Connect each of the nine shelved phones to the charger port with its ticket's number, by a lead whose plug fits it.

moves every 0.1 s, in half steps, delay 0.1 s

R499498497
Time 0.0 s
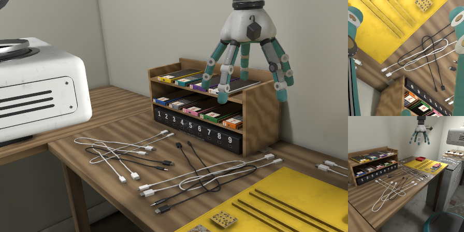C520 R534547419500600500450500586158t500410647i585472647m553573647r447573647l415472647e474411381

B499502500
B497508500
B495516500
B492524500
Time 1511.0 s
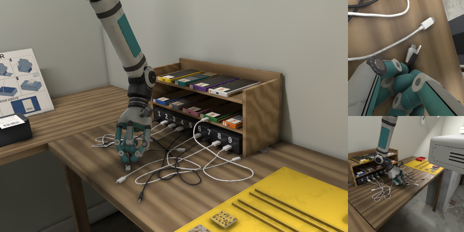C520 R460610472484578440410514542009t500491643i479507590m507510647r515504614l510493616e437471473

R499500502505492503500
R499500502506490506500
R497502501505490507500
R498504499
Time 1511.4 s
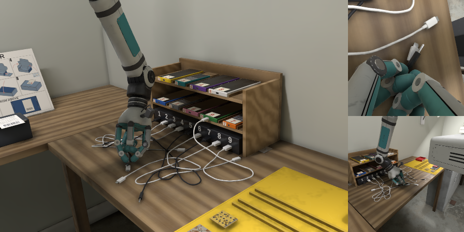C520 R460611473485580442408510537008t500491643i479507590m507510647r515504614l510493616e437471473

R500504496502498501500
R499502493
R499500493
R499498493
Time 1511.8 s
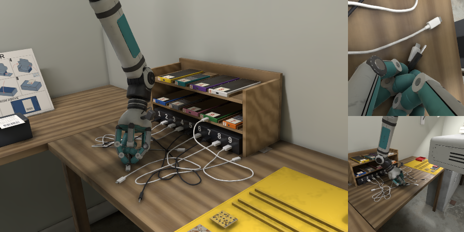C520 R460612472485580442407508536008t500491643i479507590m507510647r515504614l510493616e437471473

R500498491
R499498490
R498498492
R499498493
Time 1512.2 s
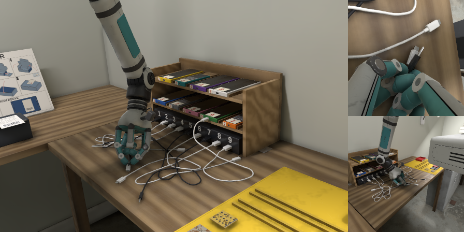C520 R460612471485580442407508536008t500491643i479507590m507510647r515504614l510493616e437471473

hold
hold
R499498497
hold
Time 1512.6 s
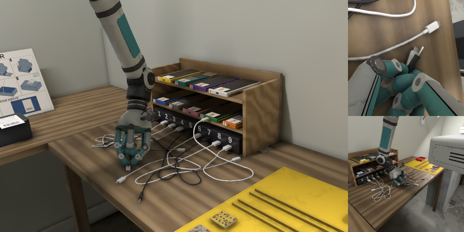C520 R460611471485580442407508536008t500491643i479507590m507510647r515504614l510493616e437470473

hold
hold
R499498497500498500500
R497496498
hold
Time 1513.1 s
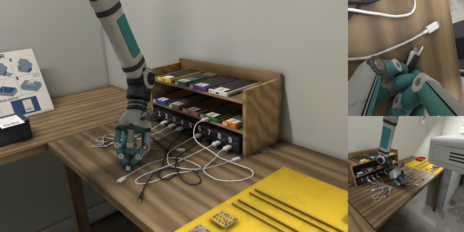C520 R460611471486580442407508535008t500491643i479507590m507510647r515504614l510493616e437470473

hold
hold
hold
hold
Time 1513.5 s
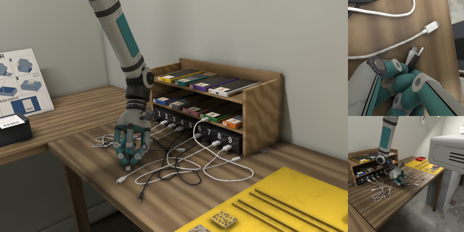C520 R460611471486580442407508535008t500491643i479507590m507510647r515504614l510493616e437470473

hold
R501500498496502500500
R501500498490504501500
R500500500486506504500
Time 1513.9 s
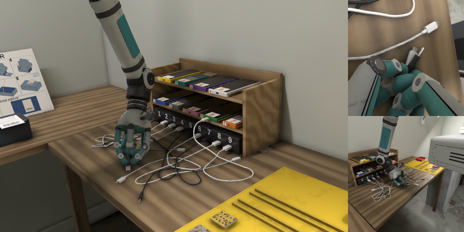C520 R460611471485579440407509536008t500491643i479507590m507510647r515504614l510493616e437471473

R500500500483506502500
R500502500480506503500
R498502499482508504500
R498502499485508503500
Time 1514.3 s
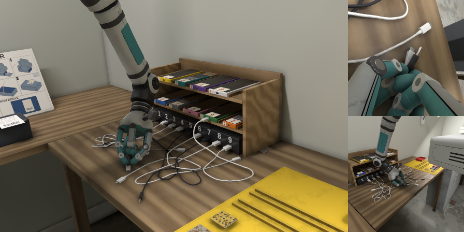C520 R460612471480570431409512539008t500491643i479507590m507510647r515504614l510493616e437479475

R499502497487504502500
R501502498492502502500
hold
hold
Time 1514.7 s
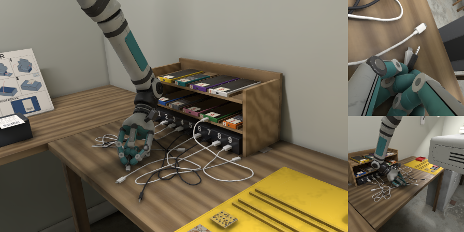C520 R460612471476563426410514541009t500491643i479507590m507510647r515504614l510493616e438486476

R499502497
hold
hold
Rt500502501m498497499l501502498
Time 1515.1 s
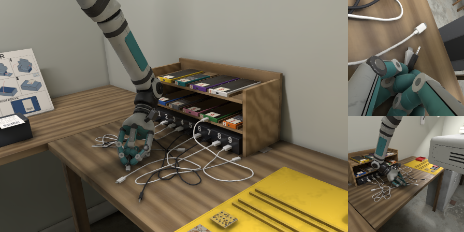C520 R460612471477564427410514541009t500491643i479507590m507510647r515504614l510493616e438486476

hold
Rt500502501
Rt500502501m498497498
Rt500502501m497496498
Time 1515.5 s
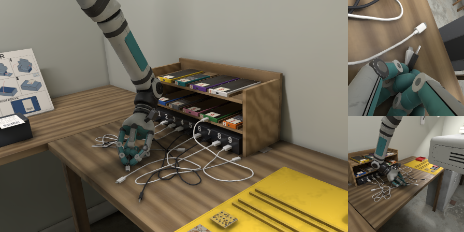C520 R460612471477564427410514541007t500492645i479507590m507509647r515504614l510493616e438486476

Rt500504499
Rt500507496
R497502496500500500500t500508495m497496497
hold
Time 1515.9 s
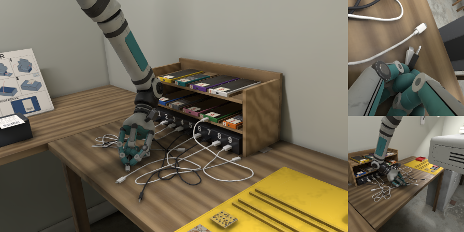C520 R460612471477564426410514541005t500494644i479507590m506509647r515504614l510493616e438486476

hold
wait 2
Rt500502498m503501500
hold
Rt500503498m503501500
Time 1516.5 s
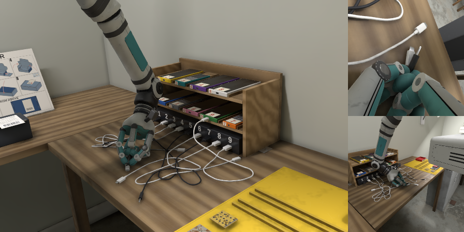C520 R460612471477564426410514541006t500495644i479507590m507511647r515504614l510493616e438486476

Rt500505497m503501500
Rt500506496m502501500
Rt500506496m500500499l501502498
Rt500503498m498500499
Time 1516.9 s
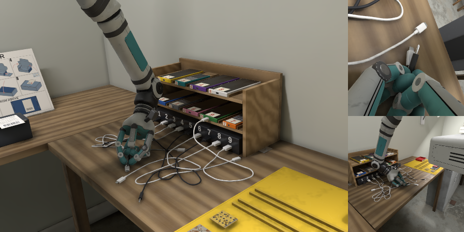C520 R460612471477564427410514541006t500497642i479507590m510512647r515504614l510493616e438486476

Rt500499500
Rt500496501m497499499
Rm497499500
Rt500500499m499499500l501502499
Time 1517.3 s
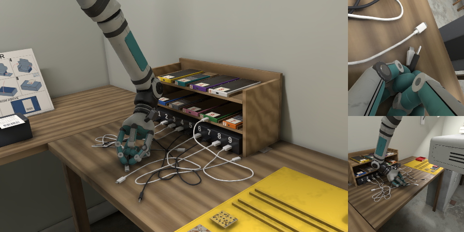C520 R460612471477564427410514541007t500494642i479507590m508512646r515504614l510492616e438486476

Rt500502498
Rt500503498m501500500
Rt500503498
Rt500504498m501500500
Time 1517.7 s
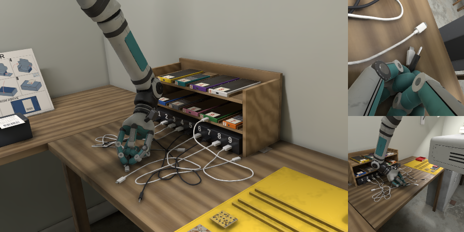C520 R460612471477564427410514541006t500496641i479507591m508512647r515504614l510492616e438486476

R498500495503500499500t500504498
R498500495505498498500t500504498m501499500
R498498495507498495500
R497496496510498494500t500502498m500498499
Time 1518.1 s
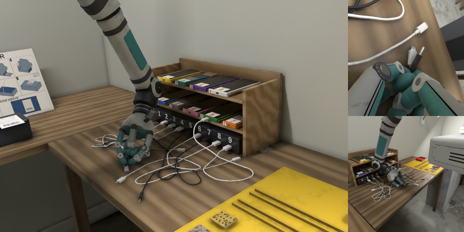C520 R460612471478566428410514540006t500497640i479507591m509512647r515504614l510493616e438485476

R498498495509498496500t500501499m499497499
R501498494506498497500m498497498
R499498493m497497498
R499498493502500501500t500503498m496498498
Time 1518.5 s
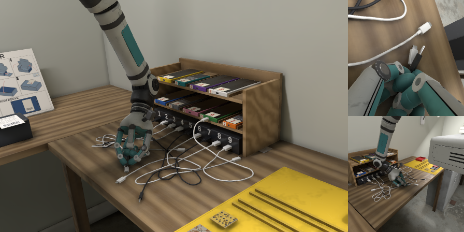C520 R460612470481571432410515540006t500497641i479507591m509511647r515504614l510493616e437480475

R499498493502500501500
R499498493503500499500
R499498493503500499500
R500498491
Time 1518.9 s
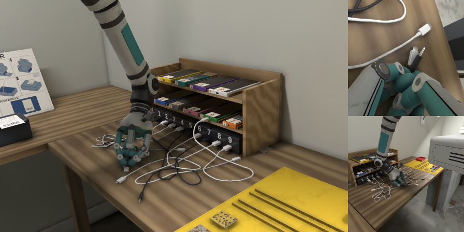C520 R460612469481572433410514540005t500497641i479507591m507511646r515504614l510493616e438478474

R500498491502500501500
hold
hold
hold
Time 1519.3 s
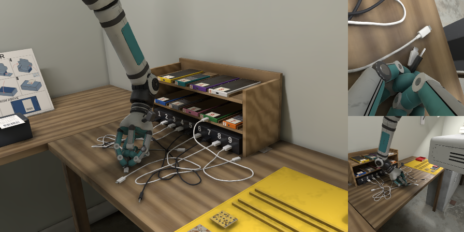C520 R460612468481572433410513540005t500497641i479507591m507512646r515504614l510493617e438478474

Rt500501500m503499501r499497498
hold
Rt500500499
Rt500499500
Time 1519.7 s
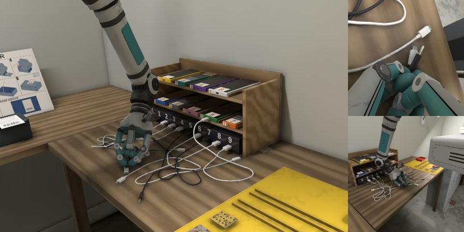C520 R460612468481572433410513540006t500496641i479507591m509511647r515504615l510493617e438478474

Rt500500499
Rt500502499m499500500
Rm499500499
Rt500502498m498501499
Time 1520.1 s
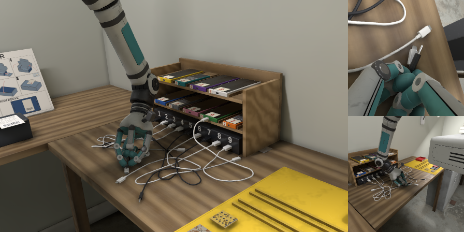C520 R460612468481572433410514540006t500497640i479507591m509512647r515504615l510493617e438478474

Rt500503498
Rt500503498m498499500
Rt500505497
hold
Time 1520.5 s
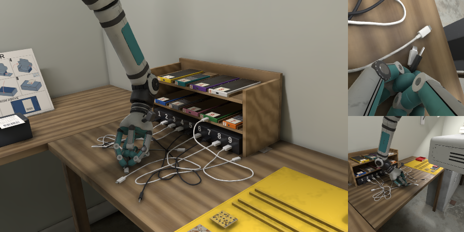C520 R460612468481572433410514540006t500497640i479507591m508513647r515504615l510493617e438478474

Rt500505497
Rm499499499
Rt500505497
hold
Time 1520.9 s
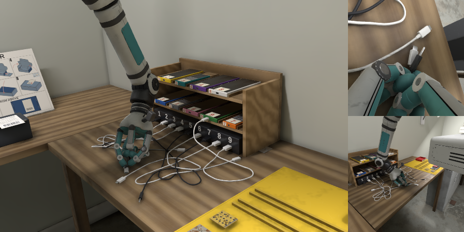C520 R460612468481572433410514540006t500498640i479507591m508513647r515504615l510493616e438478474

hold
hold
hold
hold
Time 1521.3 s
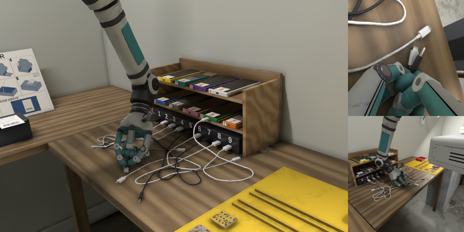C520 R460612468481572433410514540005t500499639i479507591m508513648r515504615l510493617e438478474

R497496496
hold
R499494497
R501494498
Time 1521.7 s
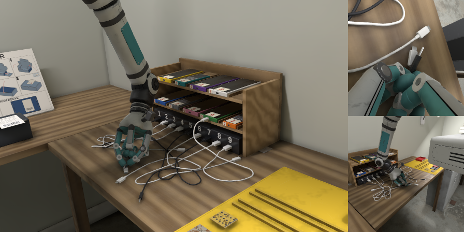C520 R460612468481572433410514540005t500499639i479507591m508513647r515504615l510493617e438477474

Rt500498501
hold
Rt500499500
Rt500501499
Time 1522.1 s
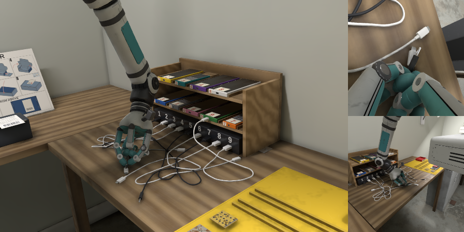C520 R460611468481572433410513540005t500497640i479507591m507512647r515504615l510493617e438477474

Rt500502499
Rt500502499
R499496497t500499503r496485487
R499492497r496485486
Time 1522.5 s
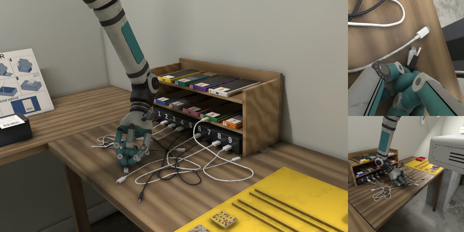C520 R460611468481572433410514540005t500497640i479507591m507512647r514504615l510493617e438477474

R497490496503498499500r497485486
R497488494510496499500t500500501r497485485
R496486491517494498500t500500501
R495486488523494497500r497485484
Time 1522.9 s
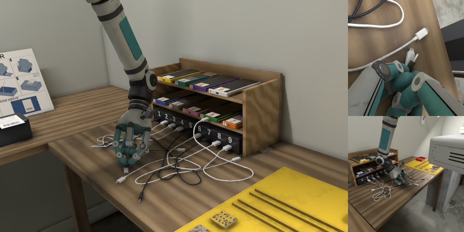C520 R460609468483575437409512539007t500493645i479506591m507512647r513501615l508490617e438473473

R495488488524492497500t500501500
R494492490522492498500r497486483
R495494493514494499500
R498496495507498499500
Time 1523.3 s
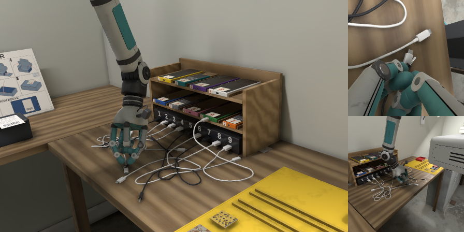C520 R459608466487585449407508536008t500491647i479506591m507512647r513499615l508489617e437462469

hold
hold
hold
Rt500481503m507508500
hold
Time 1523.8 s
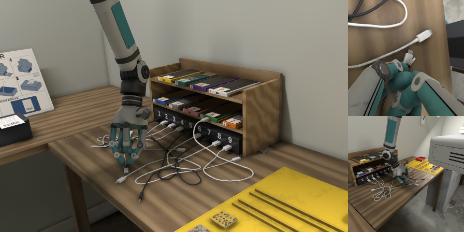C520 R459607466487586450407507535008t500491647i479506591m507512647r513499615l508489617e437460468

Rt500481502m507508500r498486483
Rt500481500m506507500
Rt500482499
Rt500482498
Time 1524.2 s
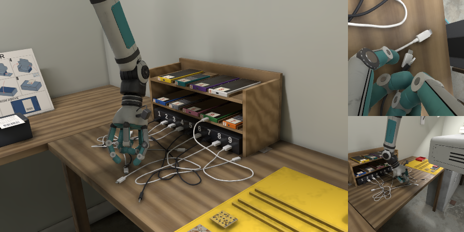C520 R459607466487586450407507535031t500468649i479506591m514520646r513498615l508488617e437460468

Rt500492497
Rt500498497
hold
Rt500500499
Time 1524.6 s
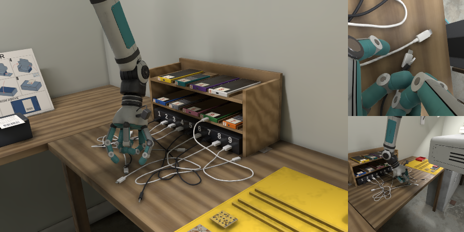C520 R459607466487586450407507535043t500454645i479506591m517523646r513498615l508488617e437460468

Rt500499500
hold
Rt500495501m495493500
Rt500518500
Rt500522501
Rt500522500
hold
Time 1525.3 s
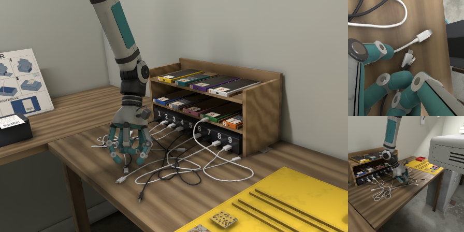C520 R459607466487586450407507535027t500470647i479506591m512517647r513498615l508488617e437460468

hold
hold
hold
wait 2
R501508503502504501500t500500499r499496497
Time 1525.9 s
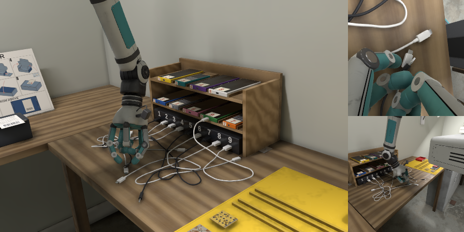C520 R459607466487586450407507535022t500476646i479506591m512517646r513498615l508488617e437460468

R502516505502510501500
R502518501r499496497
R499514497t500501499i501500502r499496497
Rt500502499r499496497
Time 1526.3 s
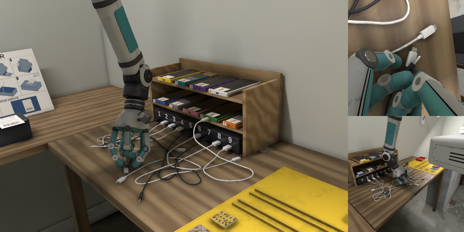C520 R459611467485586451408506540022t500477645i479507591m512517646r514500617l508490618e439464469

Rt500502499
Rt500502499r499496497
hold
Rt500502501m499498500
Rr499496497
Rt500502501
Rt500502501m499498500
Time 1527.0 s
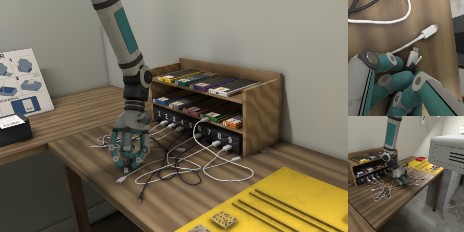C520 R459611467485586451408506539019t500481645i479506592m511515646r514500617l508490618e439464469

hold
Rt500502501m499499500
Rt500502501m499499500
Rm499499500
Rt500502501m499499500
Rt500503500m499499500
Rt500505498m499499500
Rt500506497m499498500
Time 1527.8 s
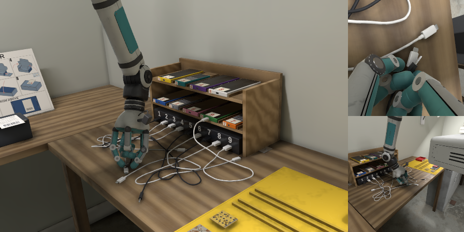C520 R459611467485586451408507539015t500484647i479506592m510513647r514500617l508490618e439464469

Rt500506497
Rt500506497m499498500
Rt500506497m499499500
Rt500506497
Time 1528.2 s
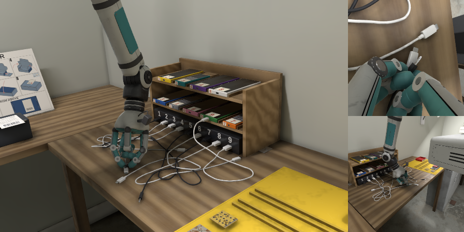C520 R459611467485586451408506539009t500490644i479506592m509512647r514500617l508490618e439464469

Rt500506497m498499500r499496497
Rt500504498
Rt500501500
Rt500497501m499497499
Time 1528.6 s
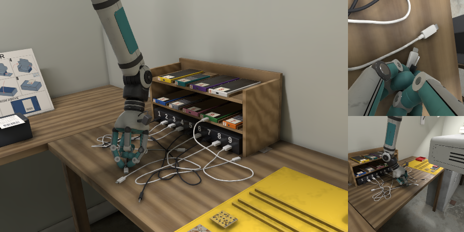C520 R459611467485586451408506540008t500494643i479506592m509514648r514500617l508490618e439464469

Rt500497501r499496497
hold
hold
hold
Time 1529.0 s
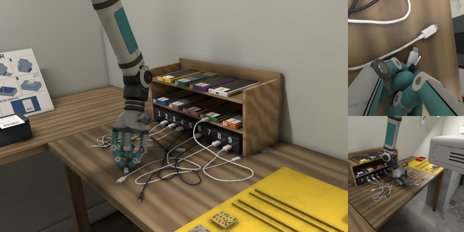C520 R459611467485586451408506540009t500491644i479506592m508512648r514500617l508490618e439464469

hold
Rt500501499
R499494497
R500488496
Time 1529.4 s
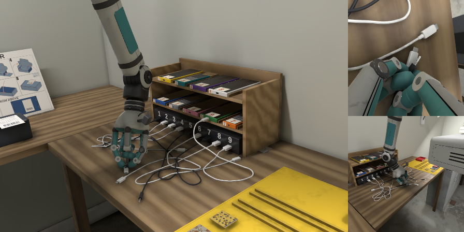C520 R459611467485586451408506539009t500491644i479506592m508512648r514500617l508490618e439464469

R500484491500498500500
R499486481500494500500
R500492470500492500500
R502496464500490500500
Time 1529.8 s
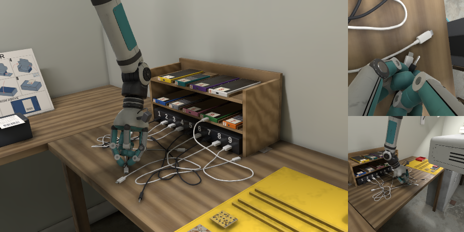C520 R459609464487586451407506536009t500491643i479506592m508512648r514500617l508490618e439461467

R500498463500490500500
R499498472501490498500
R499498481500492500500
R497498501500494500500
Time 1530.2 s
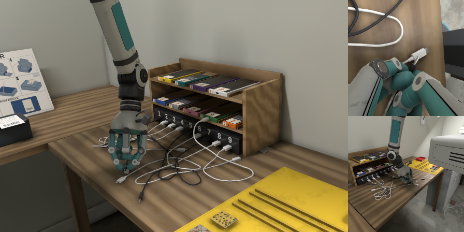C520 R460608458490586450405506529009t500491643i479506592m508512648r514500617l508490618e439459465

R497500517
R498500520
R499500513
R501498507
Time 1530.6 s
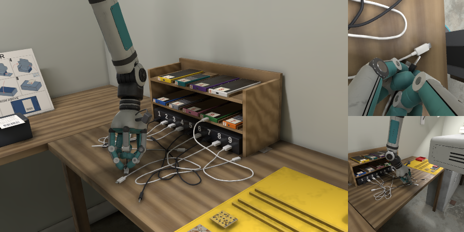C520 R459609462491586450404507528009t500491643i479506592m508512648r514500617l508490618e438460467

hold
hold
hold
R499500497501504503500
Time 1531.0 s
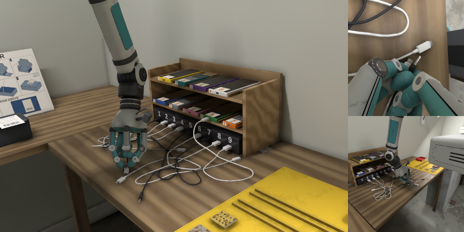C520 R459609462491586450404507528009t500491643i479506592m508512648r514500617l508490618e438460467

R497502498502506505500
R497506498505508507500
R498506499505508507500
R499504497503506506500
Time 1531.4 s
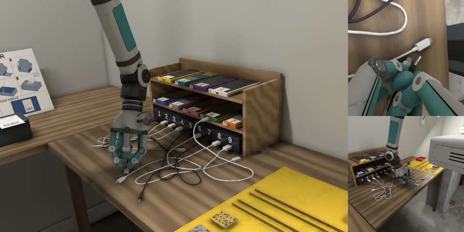C520 R459610462485587452406502533009t500491644i479506592m508512648r514500617l508490618e439461466

R499504497
hold
R499502497
hold
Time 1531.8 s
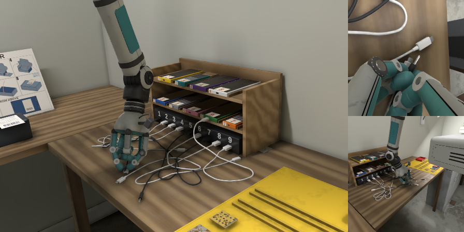C520 R459611462482587453406500535009t500491644i479506592m508512648r514500617l509490618e441462465

hold
hold
Rt500502499r500498498
R499500497
hold
